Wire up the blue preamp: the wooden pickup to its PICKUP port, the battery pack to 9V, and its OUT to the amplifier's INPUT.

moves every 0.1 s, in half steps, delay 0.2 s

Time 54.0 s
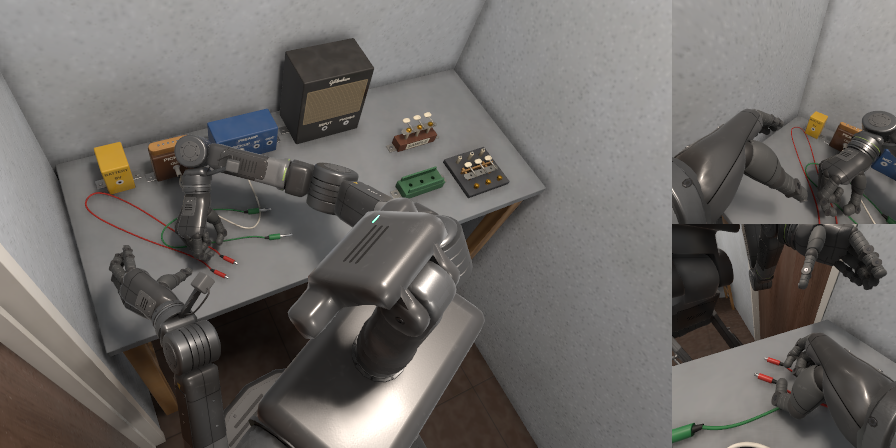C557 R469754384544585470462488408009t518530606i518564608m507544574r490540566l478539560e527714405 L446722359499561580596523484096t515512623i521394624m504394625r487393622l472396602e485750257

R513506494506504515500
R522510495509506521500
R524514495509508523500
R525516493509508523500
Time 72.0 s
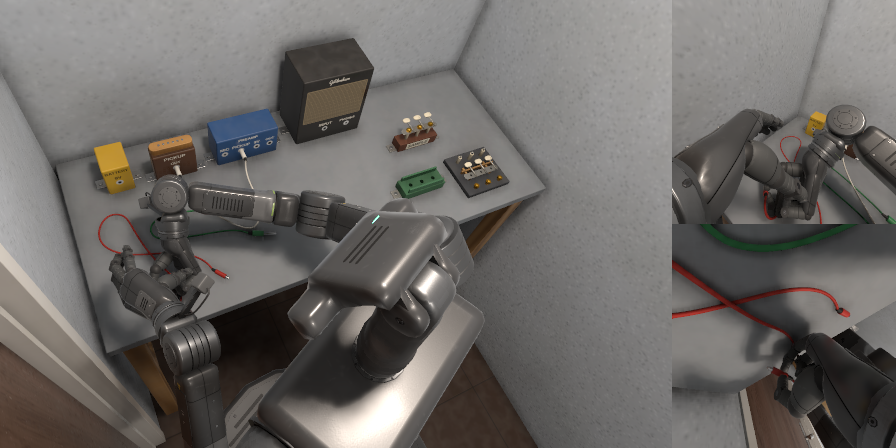C557 R444752352464532412566575500000t518536607i520555609m507545562r490543556l478542551e522722394 L446722359499561580596523484096t515512623i521394624m504394625r487393622l472396602e485750258

R507500489e500502500
R505498489496498501500e502500500
R506498487496498501500t501510495i500490494
R506500487494496499500t501509496i500491495
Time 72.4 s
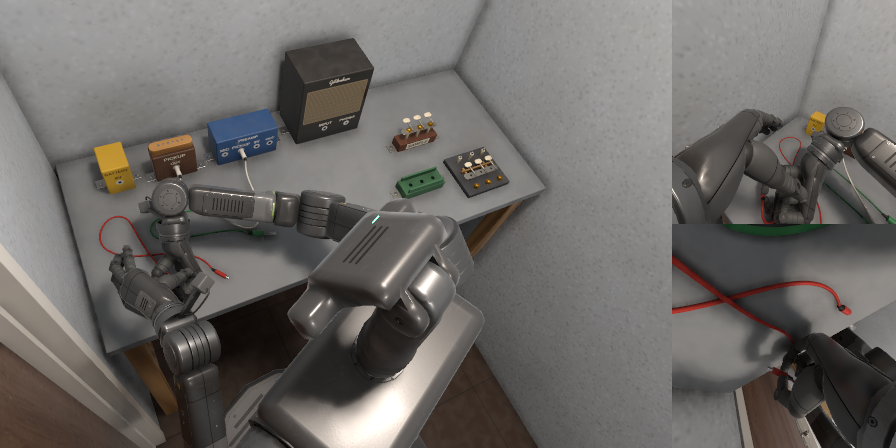C557 R445752350466530411567574499000t518535607i520554609m507545562r490543556l478542551e523722394 L446722359499561580596523484096t515512623i521394624m504394625r487393622l472396602e485750258

R507500489
R505498489496498499500
R507498489496498501500
R506498487494496501500
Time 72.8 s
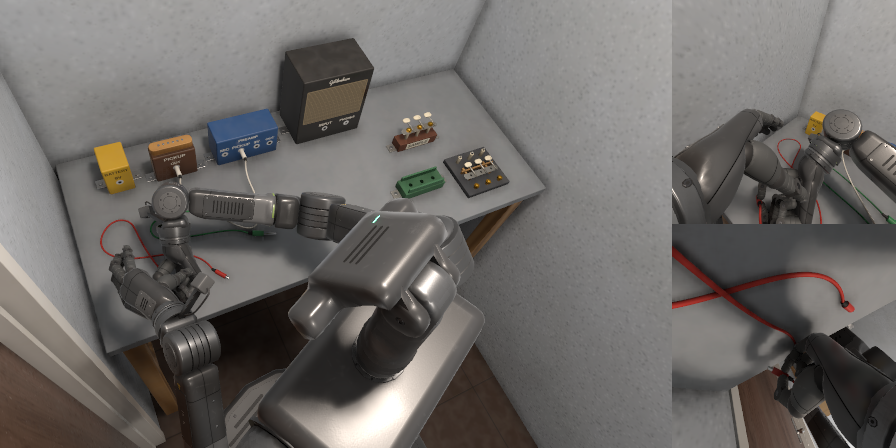C557 R447752348468527409567574498000t518536607i519555609m507545562r490543556l478542551e523723393 L446722359499561580596523484096t515512623i521394624m504394625r487393622l472396602e485750257

R506500487
R505498489496496499500
R505500489496496499500e498498502
R505498489496498499500e499496504
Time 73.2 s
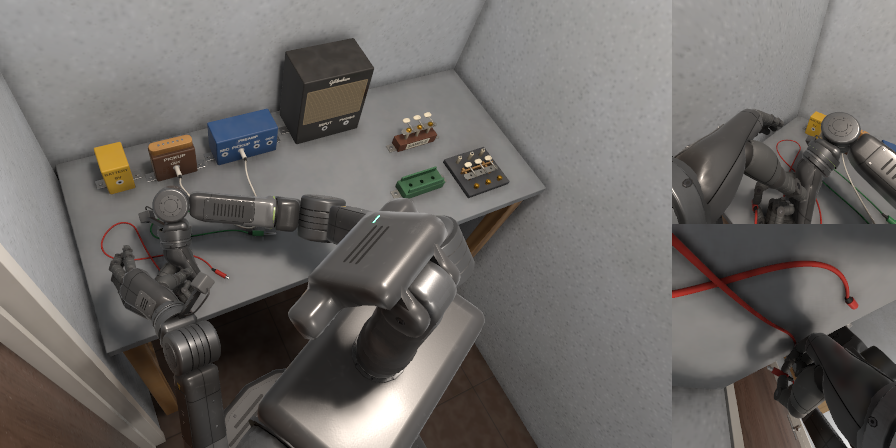C557 R448752346470524408567574497000t518535607i519555609m507545562r490543556l478542551e523724392 L446722359499561580596523484096t515512623i521394624m504394625r487393622l472396602e485750257

R507500489496498499500e503498504
R507498489496498499500e502500500
R507500489496496499500
R506498487496496501500
